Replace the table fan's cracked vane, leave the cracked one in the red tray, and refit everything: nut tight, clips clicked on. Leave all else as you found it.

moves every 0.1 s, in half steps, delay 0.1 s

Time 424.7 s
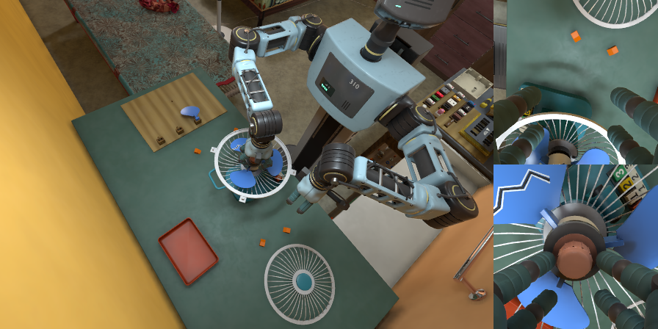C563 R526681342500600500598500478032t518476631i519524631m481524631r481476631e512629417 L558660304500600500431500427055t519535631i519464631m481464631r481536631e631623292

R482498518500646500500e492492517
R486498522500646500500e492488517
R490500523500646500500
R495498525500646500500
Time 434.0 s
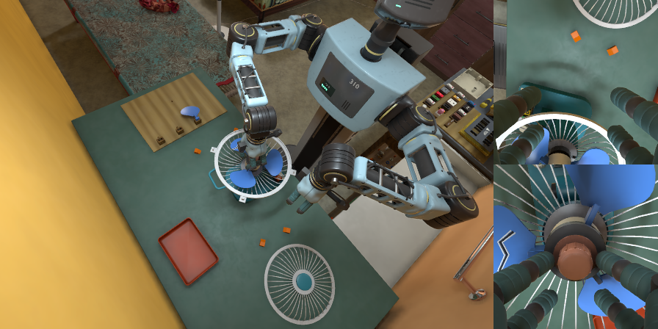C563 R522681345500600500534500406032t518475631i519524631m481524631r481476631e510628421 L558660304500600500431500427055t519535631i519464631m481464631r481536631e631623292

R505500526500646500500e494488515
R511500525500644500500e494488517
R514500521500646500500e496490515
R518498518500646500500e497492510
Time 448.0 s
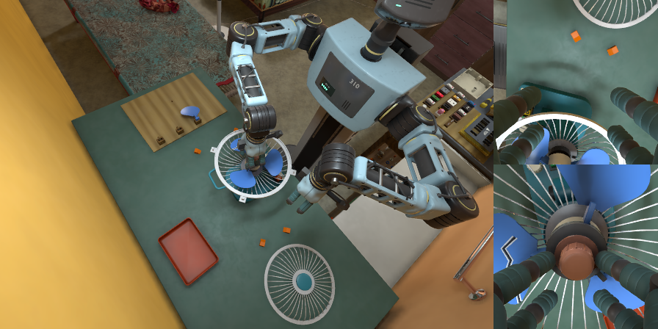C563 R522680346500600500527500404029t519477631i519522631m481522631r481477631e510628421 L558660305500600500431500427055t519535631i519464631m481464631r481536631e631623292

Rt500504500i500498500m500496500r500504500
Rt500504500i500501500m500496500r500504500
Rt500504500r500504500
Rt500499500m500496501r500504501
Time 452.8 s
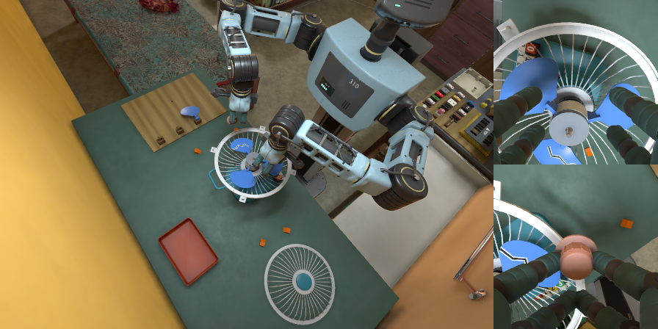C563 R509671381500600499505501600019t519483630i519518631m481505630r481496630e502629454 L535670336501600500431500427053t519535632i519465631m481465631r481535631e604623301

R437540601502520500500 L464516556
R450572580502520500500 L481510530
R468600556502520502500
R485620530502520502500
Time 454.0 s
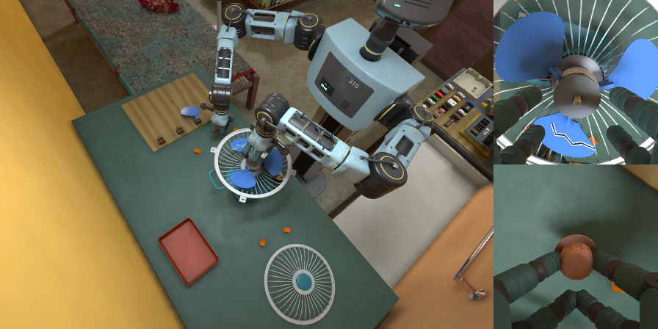C563 R496725400501600500537500593019t519483630i519518631m481505630r481496630e505647473 L528672345500600500431500427053t519535632i519465631m481465631r481535631e595624308

R504562500
R504548498500502502500
R502540498
R502526500
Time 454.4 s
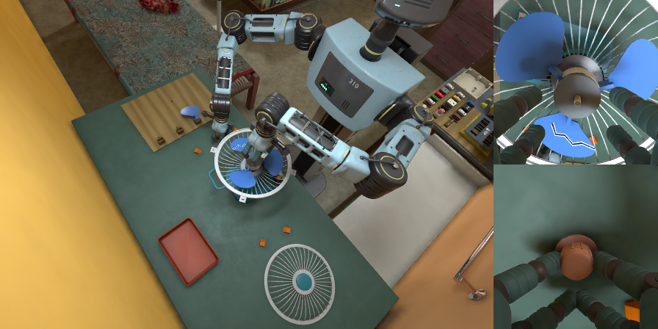C563 R496736400500600500539500592019t519483630i519518631m481505630r481496630e505652471 L528672345500600500431500427053t519535632i519465631m481465631r481535631e595624308

hold
hold
hold
hold
hold
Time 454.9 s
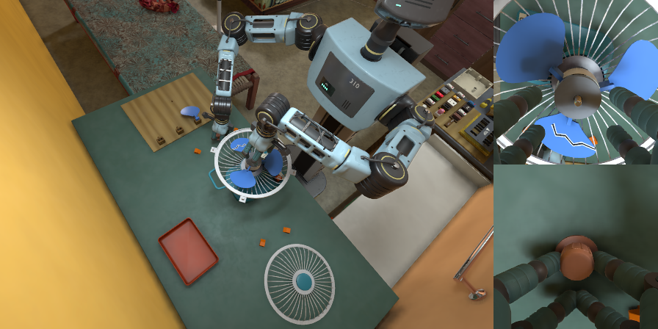C563 R496738400499600500540500592019t519484629i519518631m481505630r481496630e505653470 L529672345500600500431500427053t519535632i519465631m481465631r481535631e595624308

hold
L500500498
hold
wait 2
L498512502
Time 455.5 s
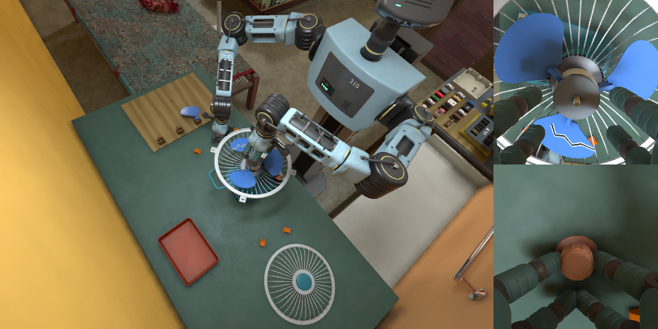C563 R496738400499600500540500592019t519484629i519518631m481505630r481496630e505653470 L528672345500600500431500427053t519535632i519465631m481465631r481535631e595624308

L494528505
L493540507
L491544507
L495540507
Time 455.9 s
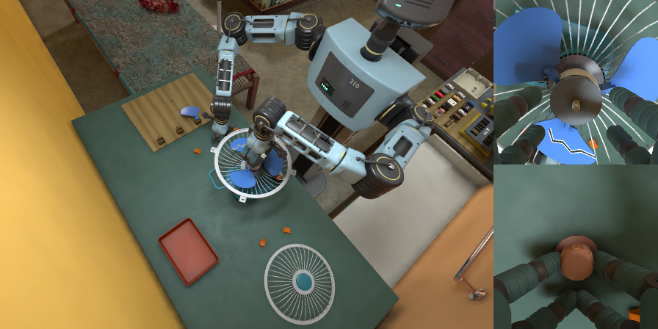C563 R496738400499600500540500592019t519484629i519518631m481505630r481496630e505653470 L527677346500600500431500427053t519535632i519465631m481465631r481535631e594626309

L498536504
Ri501455465 L500528502
L500524500
L500516500
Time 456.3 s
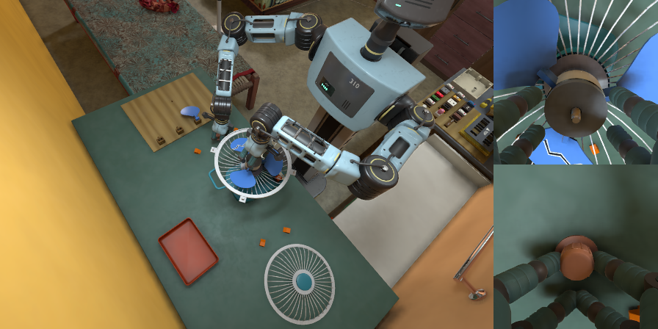C563 R496738400499600500540500592019t519484629i519518631m481505630r481496630e505653470 L527684346500600500431500427053t519535632i519465631m481465631r481535631e593630309

hold
hold
Lt500495500i500505500m500505500r500495500
hold
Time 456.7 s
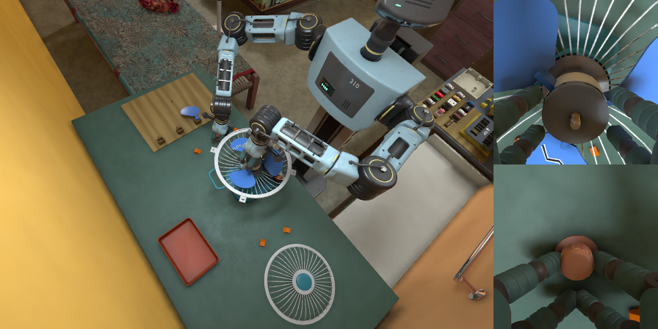C563 R496738400499600500540500592019t519484629i519518631m481505630r481496630e505653470 L527685346500600500431500427053t519534632i519465631m481465631r481535631e593631309

Lt500495500i500505500m500505500r500495500
Lt500494500i500505500m500505500r500495500
Lt500494500i500505500m500505500r500495500
Lt500499500i500501500m500506500r500494500
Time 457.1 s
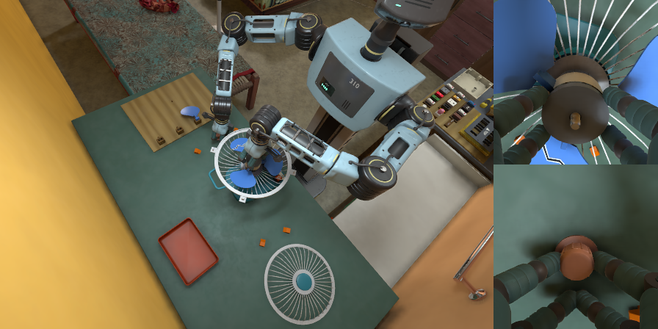C563 R496738400499600500540500592019t519484629i519518631m481505630r481496630e505653470 L527685346500600500431500427042t519528632i519470631m481471631r481529631e593631309

Lt500500499m500501500r500494500
Lt500495499i500505499m500505499r500496499
L502500500t500490497i500511497m500511497r500490497
Lt500489497i500514497m500514496r500488496e502490500
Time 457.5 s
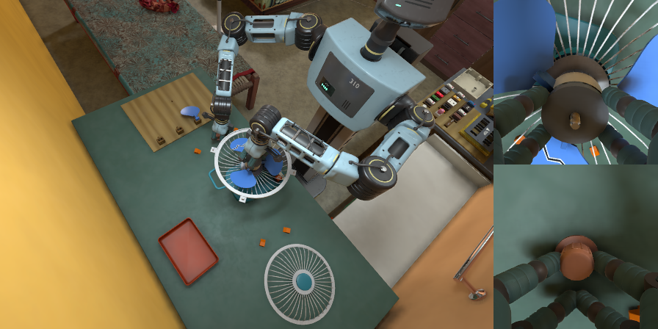C563 R496738400499600500540500592019t519484629i519518631m481505630r481496630e505653470 L527685346500600500431500427040t519527631i519471631m481472632r481527632e593631309

Lt500491498
Rt500529485i501455465 L502492500r500489497
Ri501455465 L502486500
Ri501455465 L502480500
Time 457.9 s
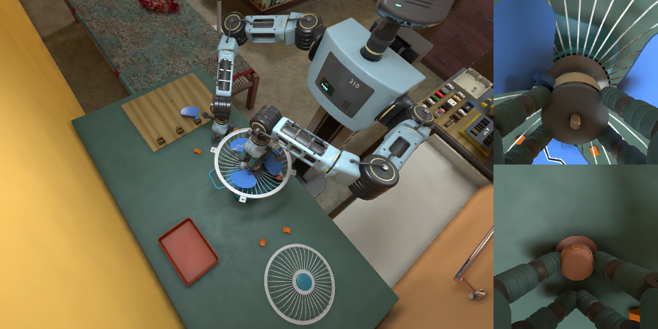C563 R496738400499600500540500592019t519484629i519518631m481505630r481496630e505653470 L527684346500600500431500427038t519526631i519472631m481473631r481526631e593629309

Ri501455465 L500476500
Ri501455465 L500472500
Ri501455465 L500470502
Ri501455465 L502478502
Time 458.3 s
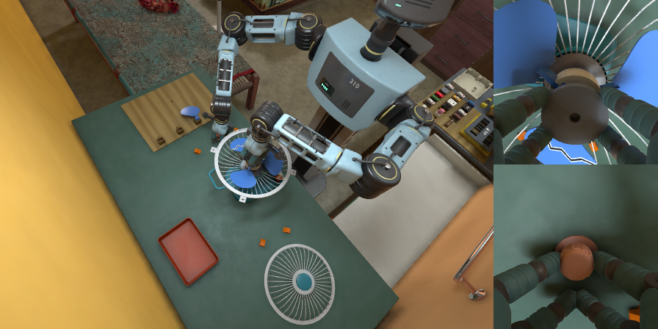C563 R496738400499600500540500592019t519484629i519518631m481505630r481496630e505653470 L527680346500600500431500427038t519526631i519472631m481473631r481526631e593628309

Ri501455465
Ri501455465
Ri501455464
Ri501455464
Rt500528485i501455464 L502498500
Ri501455464 L510488495
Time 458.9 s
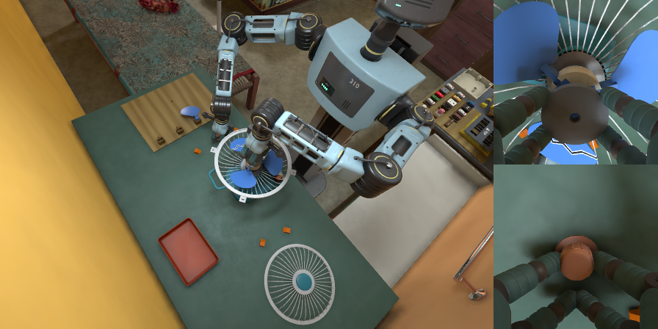C563 R496738400499600500540500592019t519483629i519518631m481505630r481496630e505653470 L527678346500600500431500427038t519526631i519472631m481473631r481526631e593627310

Ri501455464 L523478485
Ri501455464 L549478467
Ri501455465 L575486448
Ri501455465 L595492433
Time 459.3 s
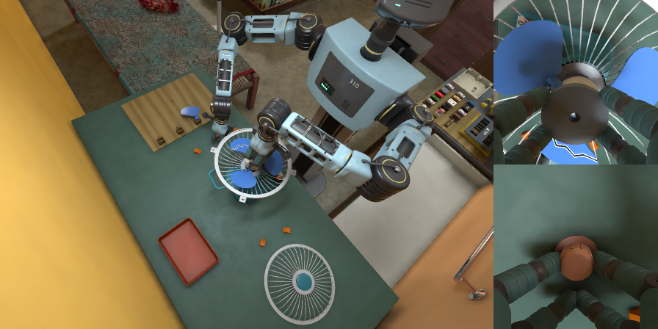C563 R496738400499600500540500592019t519483629i519518631m481505630r481496630e505653470 L532675343500600500431500427038t519526631i519472631m481473631r481526631e597626307

Ri501455464 L607494428t500490498i500515497m500515496r500487497e608498436
Ri501455464 L611494426t500489497i500517496m500517495r500485496
Ri501455464 L611494426t500488497m500518495r500484495
Ri501455464 L611496426i500517495
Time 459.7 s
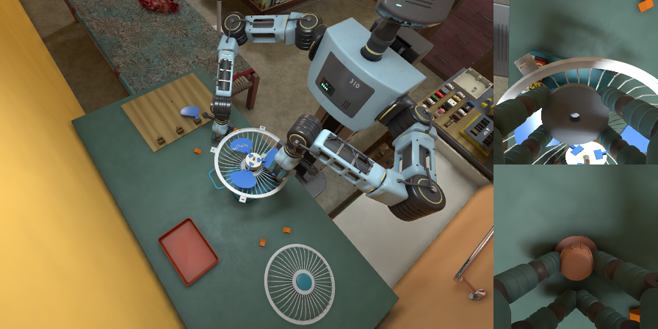C563 R496738400499600500540500592019t519483629i519518631m481505630r481496630e505653470 L550674331499600500431499427037t519526631i519472631m481473631r481526631e615626296

Ri501455464 L611500426
Ri501455464 L609518428t499489497r500484496
Ri501455464 L601538433
Ri501455464 L582570445
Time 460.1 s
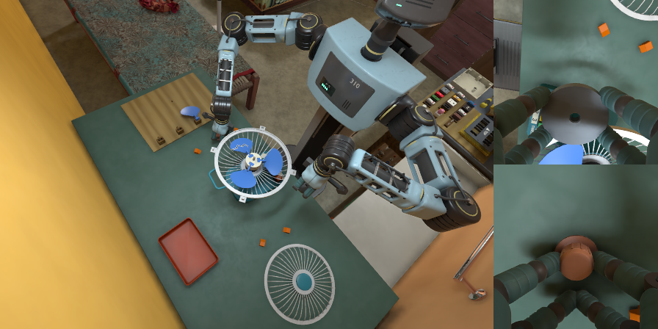C563 R496738400499600500540500592019t519483629i519518630m481505630r481496630e505653470 L569675318499600500431499427037t519526631i519472631m481473631r481526631e637629290

Ri501455464 L562596459
Ri501455464 L538616476e547530507
Ri501455464 L521626488
Ri501455464 L511628495
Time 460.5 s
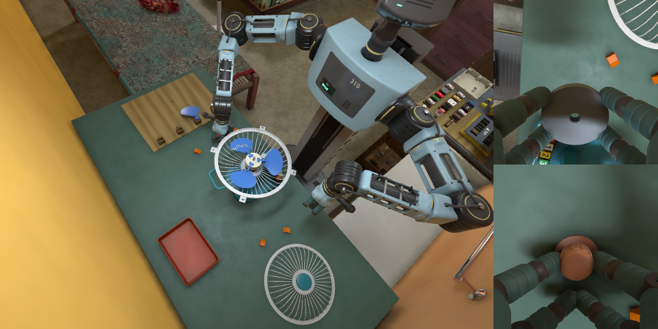C563 R496738400499600500540500592019t519483629i519518630m481505630r481496630e505653470 L580692311500600501431500427037t519526631i519472631m481473631r481526631e653635291

Ri501455464 L508630497
Ri501455464 L508630497
Ri501455464 L508630499
Ri501455464 L506618499
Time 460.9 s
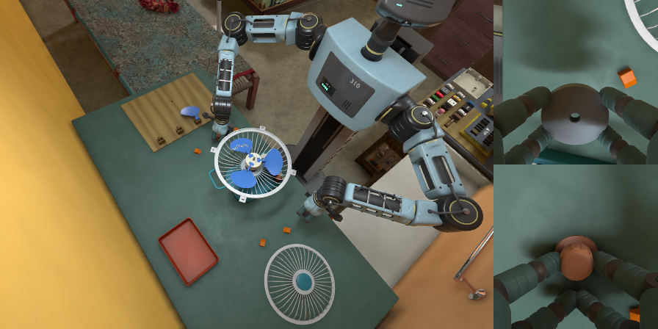C563 R496738400499600500540500592019t519483629i519518630m481505630r481496630e505653470 L581716310501600501431501427037t519526631i519472631m481473631r481526631e653641291

Ri501455464 L504602500e478528500
Ri501455464 L502578500e478520500
Ri501455464 L502562502
Ri501455464 L500548502
